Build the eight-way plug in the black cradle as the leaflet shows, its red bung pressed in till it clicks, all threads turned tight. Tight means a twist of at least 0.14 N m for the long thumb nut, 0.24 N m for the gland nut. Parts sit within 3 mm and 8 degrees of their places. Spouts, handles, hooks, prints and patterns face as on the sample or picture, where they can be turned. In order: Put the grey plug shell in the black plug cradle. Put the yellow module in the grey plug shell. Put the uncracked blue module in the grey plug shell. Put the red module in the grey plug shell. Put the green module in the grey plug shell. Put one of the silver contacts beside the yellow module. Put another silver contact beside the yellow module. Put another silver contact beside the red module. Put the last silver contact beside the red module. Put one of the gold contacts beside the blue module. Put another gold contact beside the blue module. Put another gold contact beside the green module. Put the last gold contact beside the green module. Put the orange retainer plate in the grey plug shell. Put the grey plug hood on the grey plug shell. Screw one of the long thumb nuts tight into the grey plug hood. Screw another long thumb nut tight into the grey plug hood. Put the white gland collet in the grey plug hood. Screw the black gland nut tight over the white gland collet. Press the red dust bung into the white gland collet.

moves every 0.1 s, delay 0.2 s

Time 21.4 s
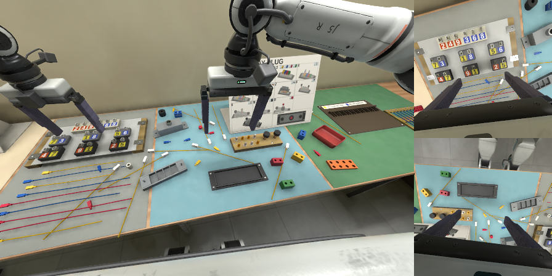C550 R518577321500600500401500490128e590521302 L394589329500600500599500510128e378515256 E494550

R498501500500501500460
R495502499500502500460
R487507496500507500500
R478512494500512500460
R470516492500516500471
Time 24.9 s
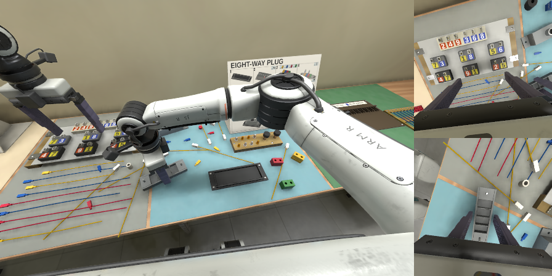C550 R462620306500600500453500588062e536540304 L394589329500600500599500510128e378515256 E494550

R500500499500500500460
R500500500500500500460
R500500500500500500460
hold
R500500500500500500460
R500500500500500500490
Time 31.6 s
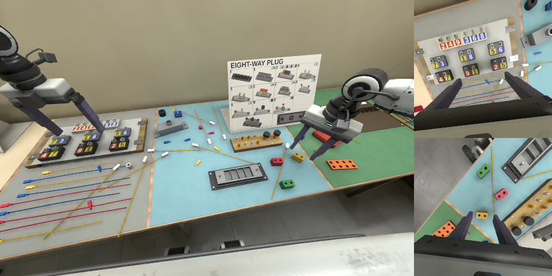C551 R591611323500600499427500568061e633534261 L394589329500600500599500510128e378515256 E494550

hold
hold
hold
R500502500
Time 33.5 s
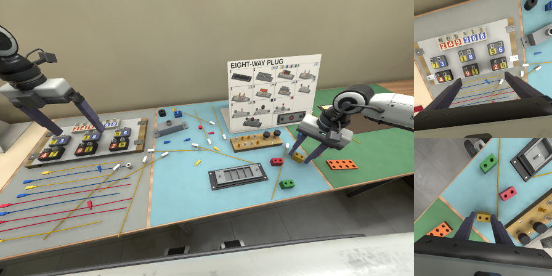C551 R593619323500600500424500565038e633536262 L394589329500600500599500510128e378515256 E494550

hold
R500499500
R500498500
R499491500500501500500
R498481500500502500500
R493472498500504500500
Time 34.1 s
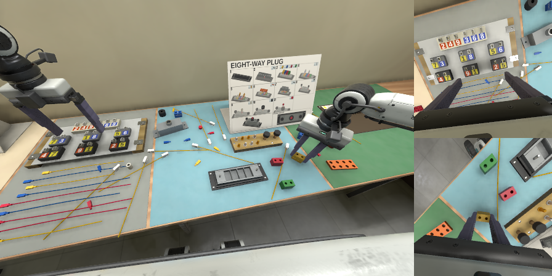C551 R593618323500600500424500565037e633536262 L394589329500600500599500510128e378515256 E494550

R483467495500508500500
R470471492500512500500
R457481488499513500500
R450490486499512500500e487490524
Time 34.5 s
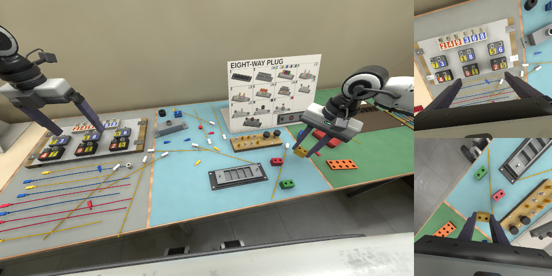C550 R587606322500600501431499572037e633534262 L394589329500600500599500510128e378515256 E494550

R447495485500512500500
R447497485500512500500
R446499485500512501500
R446499485500512501500
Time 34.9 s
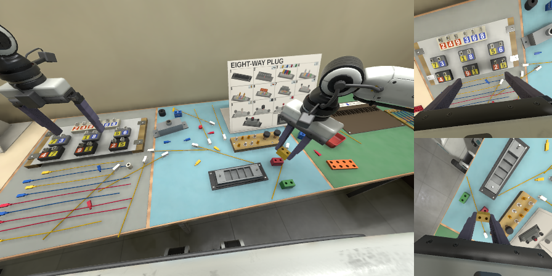C551 R566601316501600500446500584037e628530271 L394588329500600500599500510128e378514256 E494550

R446498485500512501500
R446498485500512501500e464492533
R447500485500512501500e461492531
R452507486500512501500e462497527
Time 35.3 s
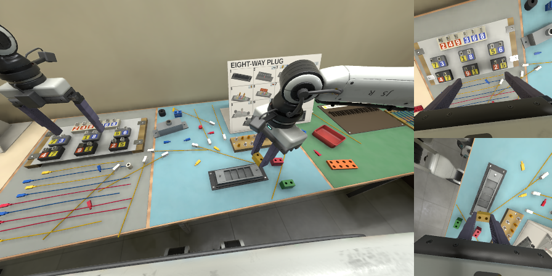C551 R542601309501600500461500592037e615528286 L394588329500600500599500510128e378514256 E494550

R461517489499512501500
R474523493500510501500
R487522497500506501500
R496517499
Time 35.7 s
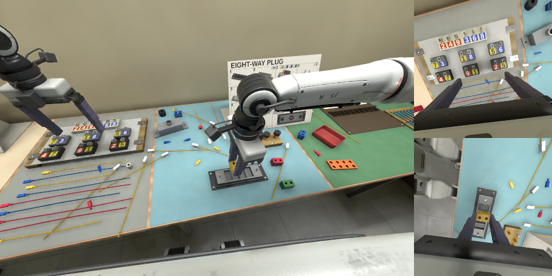C550 R523606303501600500478501598037e598527299 L394589329500600500599500510128e378514256 E494550

R500510500
R500505500
hold
hold
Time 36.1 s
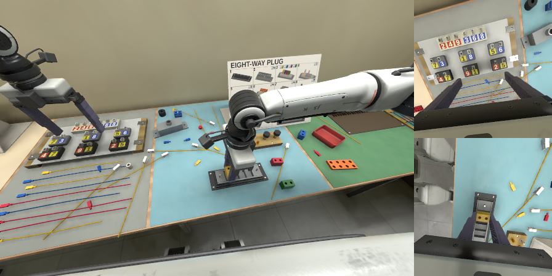C551 R521612303500600500481500598037e595531301 L394589329500600500599500510128e378514256 E494550

hold
R500500500500501500500
R500501501
R500503501
R500505500
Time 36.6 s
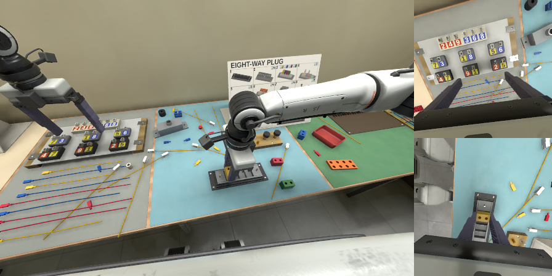C551 R521612303500600500482500598037e595531301 L394589329500600500599500510128e378515256 E494550

R500507500
R500509500
R500508500
R500505500
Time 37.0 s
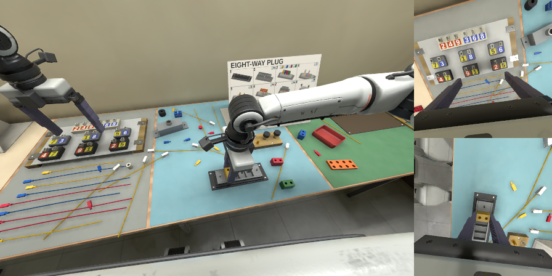C550 R521615303500600500482500598037e595532301 L394589329500600500599500510128e378515256 E494550

hold
hold
R500501500500500500517
hold
hold
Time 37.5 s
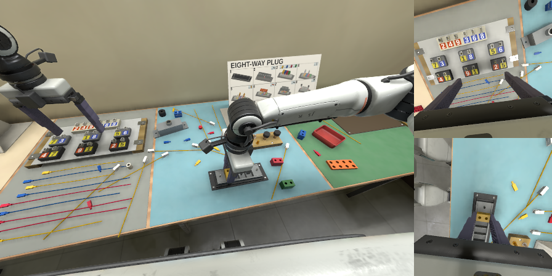C550 R521617303500600500482500598037e594534301 L394589329500600500599500510128e378515256 E494550

hold
hold
R500498500
R500495500
R502486500500501500500
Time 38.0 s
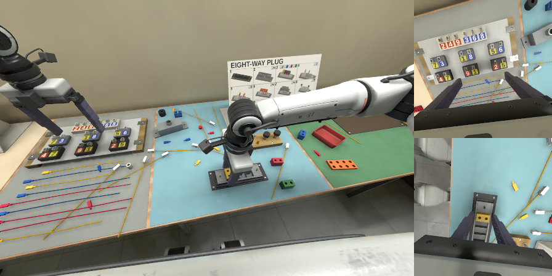C551 R521617303500600500482500598054e594534301 L394589329500600500599500510128e378515256 E494550

R505477502500503500500
R515474508500506500500
R526475515500509500500
R538484522500511500500e530490480
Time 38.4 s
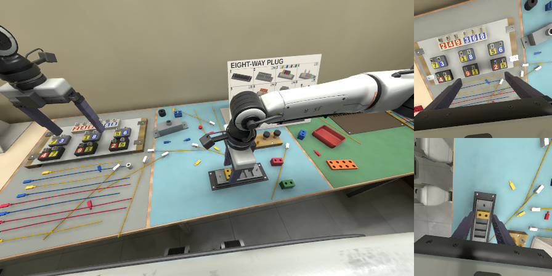C551 R522611303500600500484500599054e596531300 L394589329500600500599500510128e378515256 E494550

R545494526500511499500
R548499527500510499500
R549501527500510500500
R549501527500510500500
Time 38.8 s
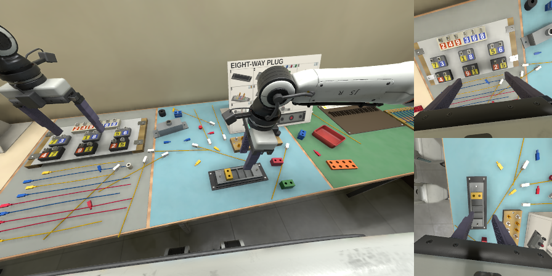C550 R537604312500600500499500600054e609527292 L394589329500600500599500510128e378515256 E494550

R549500527500510499500
R549500527500510499500
R549501528500510499500
R548501528500510499500
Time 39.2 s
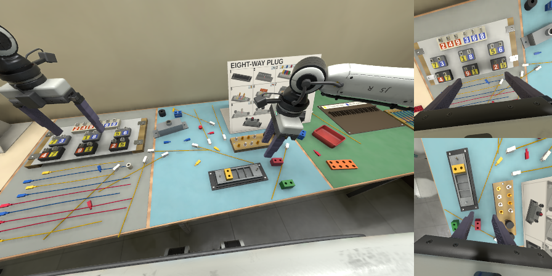C550 R558604324500600500514500599054e620530282 L394589329500600500599500510128e378515256 E494550

R548500527501510500500e506499492
R549500527501510500500
R549500528501510499500
R548502527500511499500
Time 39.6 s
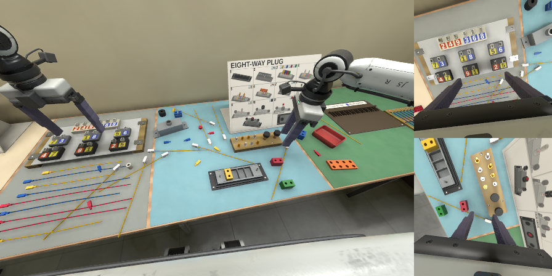C551 R579604336499600499529501596054e625531276 L394589329500600500599500510128e378515256 E494550

R546504526500511499500
R539512523501510499500
R530519518501509499500
R517520511501507499500
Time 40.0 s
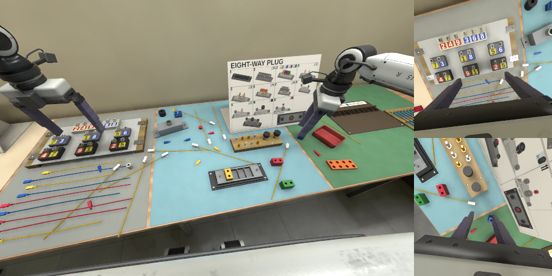C551 R601605348499600499545501590054e624532277 L394589329500600500599500510128e378515256 E494550

R506516505501504499500
R501510501
R500505500
hold
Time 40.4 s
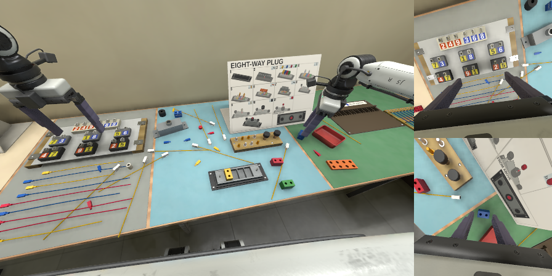C551 R609613353500600500554500584054e622535280 L394589329500600500599500510128e378515256 E494550

hold
hold
R500501500
R500504501
R500510501
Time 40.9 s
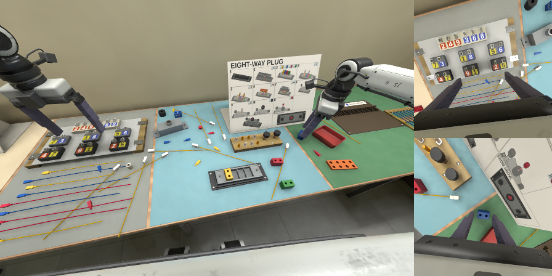C551 R609614353500600500554500584054e622535280 L394589329500600500599500510128e378515256 E494550

R500513501
R500511500
R500506500
R500502500
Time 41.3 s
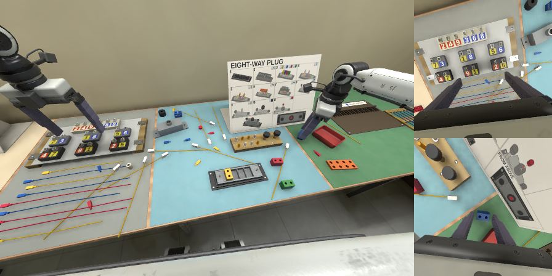C551 R609618353500600500554500584054e622537280 L394589329500600500599500510128e378515256 E494550

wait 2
R500500500500500500460
R500500500500500500460
R500500500500500500460
hold
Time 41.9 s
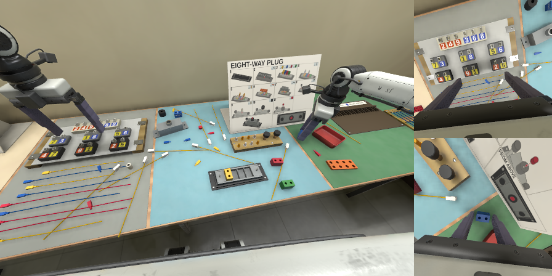C551 R609619353500600500554500584054e622537281 L394589329500600500599500510128e378515256 E494550

R500500500500500500463
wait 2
R500499500
R500496500
R499487500500499500500
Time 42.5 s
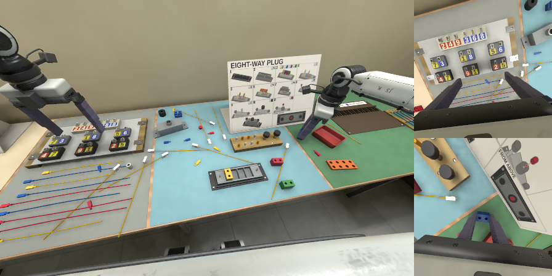C551 R609619353500600500554500584037e622537281 L394589329500600500599500510128e378515256 E494550

R498477499500498500500
R491468495500495500500e503486496
R483465489500491500500e505483493
R471471482499489500500e506490491
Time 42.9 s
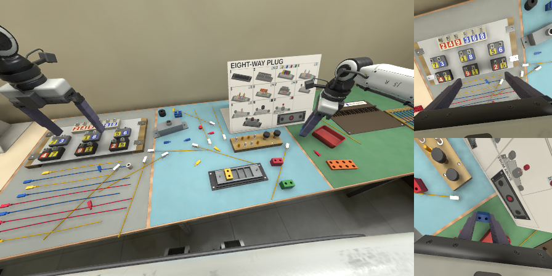C551 R609612353500600500552500586037e622536280 L394589329500600500599500510128e378515256 E494550

R461481477499489501500e505495493
R456491473499489500500e504496494
R453497472499489500500e502498497
R451500471499490501500e499498501
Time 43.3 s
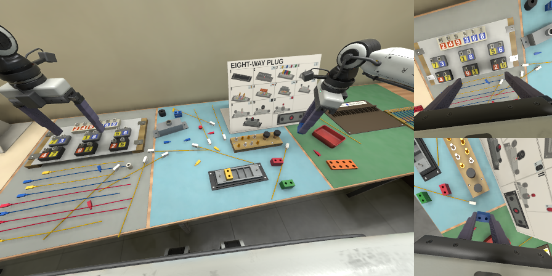C551 R595601345500600500537499593037e625531276 L394589329500600500599500510128e378515256 E494550

R451500471499490501500
R451500471500490501500
R451500472500489501500
R452500472499490501500
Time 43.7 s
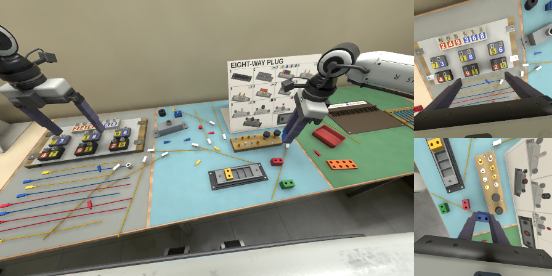C551 R574600332501600500522499598037e625529276 L394589329500600500599500510128e378515256 E494550

R452499472499490500500
R452500471499490500500e480494521
R452500471499490501500e476491522
R453501472500489501500e475494522
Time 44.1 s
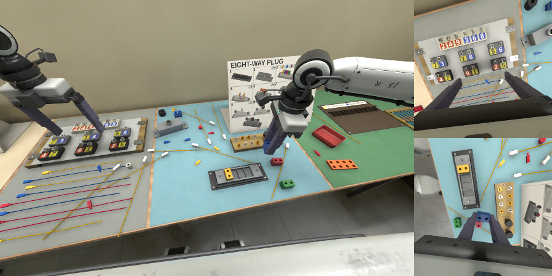C551 R553600319501600500507500600037e619528283 L394589329500600500599500510128e378514256 E494550

R455505473500489501500e471499523
R462515478499490501500e472504521
R472523484499491501500
R484524491500493501500
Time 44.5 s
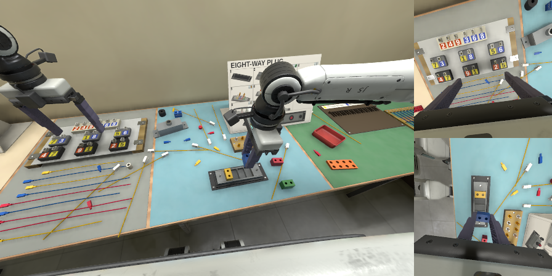C550 R533602308501600500490500600037e608526293 L394589329500600500599500510128e378514256 E494550

R494519496
R499512499500499500500
R500507500
R500503500
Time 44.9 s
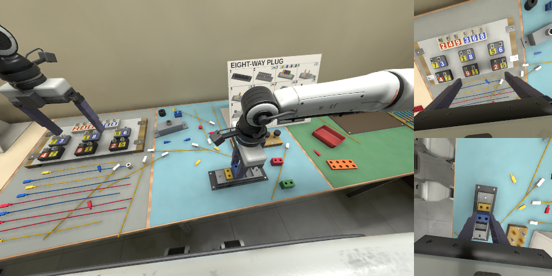C551 R527611304500600500482500598037e601530298 L394589329500600500599500510128e378514256 E494550

R500501500
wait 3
R500501501
R501502501
R501505500
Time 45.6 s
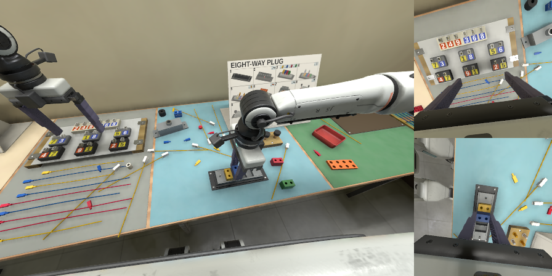C551 R527612304500600500482500598037e600531298 L394589329500600500599500510128e378514256 E494550

R500508500
R500509500
R500507500
R500504500
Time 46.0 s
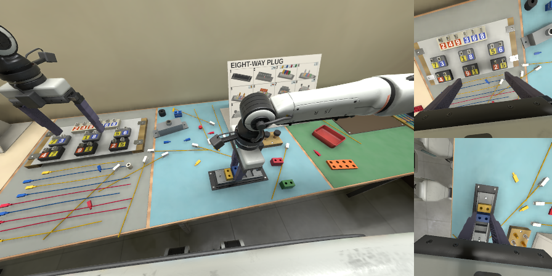C550 R527615304500600500482500598037e600532298 L394589329500600500599500510128e378514256 E494550

hold
hold
R500501500500499500517
hold
